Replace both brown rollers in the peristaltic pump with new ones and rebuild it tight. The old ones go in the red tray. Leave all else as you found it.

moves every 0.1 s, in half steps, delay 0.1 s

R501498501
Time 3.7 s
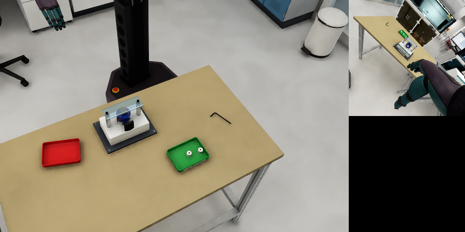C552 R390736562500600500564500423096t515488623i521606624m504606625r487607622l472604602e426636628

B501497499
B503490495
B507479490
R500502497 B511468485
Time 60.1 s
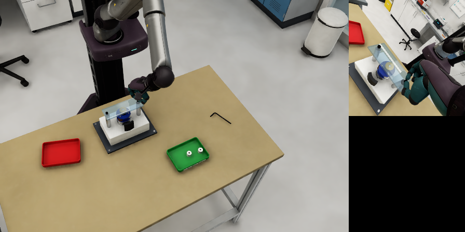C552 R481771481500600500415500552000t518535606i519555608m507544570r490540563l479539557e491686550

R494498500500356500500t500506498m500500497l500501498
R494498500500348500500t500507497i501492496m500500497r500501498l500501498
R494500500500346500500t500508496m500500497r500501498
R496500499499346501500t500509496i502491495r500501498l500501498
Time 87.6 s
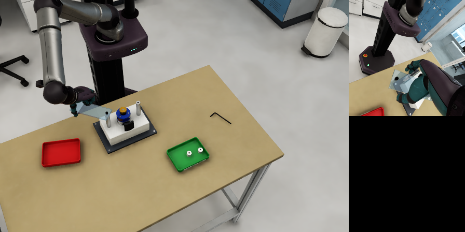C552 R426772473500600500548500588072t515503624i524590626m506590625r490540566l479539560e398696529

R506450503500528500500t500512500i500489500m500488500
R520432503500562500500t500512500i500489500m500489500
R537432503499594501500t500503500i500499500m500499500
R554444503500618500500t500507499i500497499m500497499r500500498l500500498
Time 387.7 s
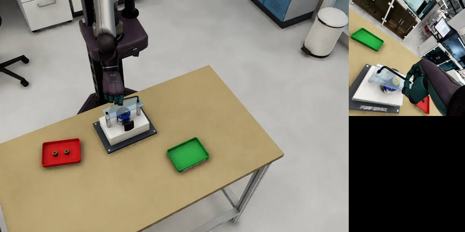C552 R462765474496599489523490403000t518538605i519552607m507545563r490543556l478542551e447662575

hold
R496498504499508501500
hold
hold
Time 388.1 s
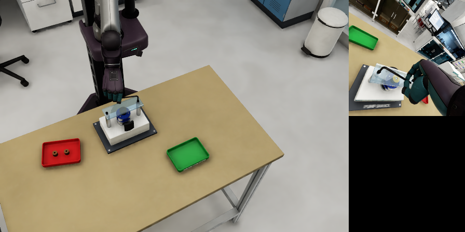C552 R461765476494599489514490402000t518538606i519552607m507545563r490543556l478542551e450662577

hold
hold
R499500496501492499500
R500500492501484499500
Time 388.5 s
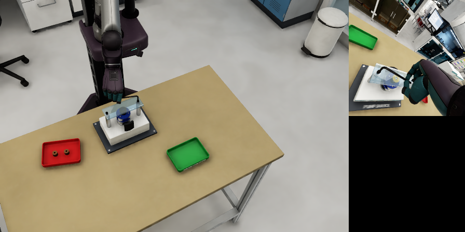C552 R461765476494599489514490402000t518538606i519552607m507545563r490543556l478542551e450662577

R501498487500478500500
R503496486499478499500
R503496489499484499500
R501496493499490499500
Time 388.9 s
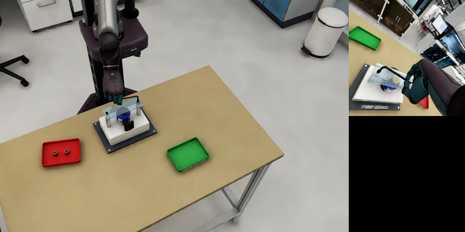C552 R462765473495599489525490404000t518538606i519552607m507545563r490543556l478542551e445662574

hold
hold
hold
hold
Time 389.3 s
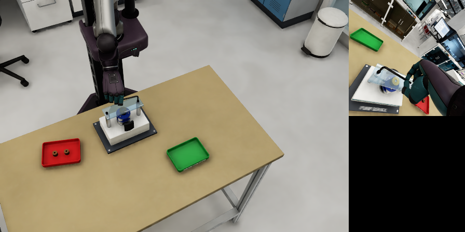C552 R462765473496599488527490404000t518538606i519552607m507545563r490543556l478542551e444662573

R497500503501502496500
R497500503503502492500
R497500500504498487500
R501500496507492484500e469502483
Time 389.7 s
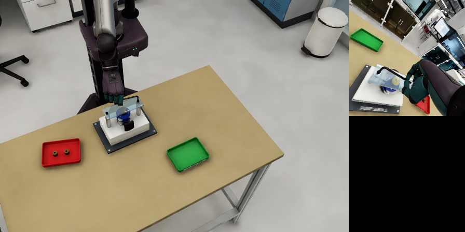C552 R462765473499599490527490404000t518538606i519552607m507545563r490543556l478542551e443662573

R503500492507486482500
R501498490507482482500
R504496490507482482500
R504496493507486484500t501511494i503489492
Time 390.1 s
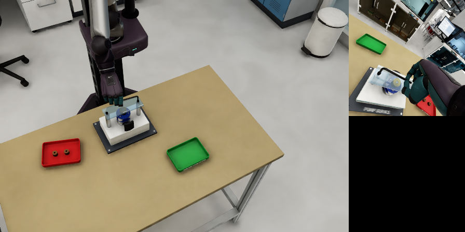C552 R463766472508599494533491406000t518538606i519552607m507545563r490543556l478542551e438663569

R500496497506496486500
R496498504506506486500
R494496506504510487500
R496494507504510490500
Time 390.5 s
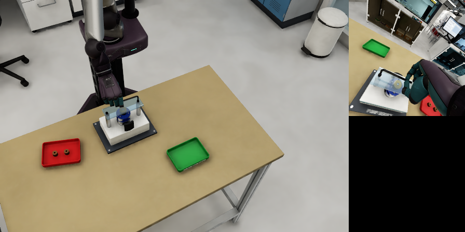C552 R463765472517599497533492406000t518538605i519552607m507545563r490543556l478542551e436663567

hold
R496496504
hold
hold
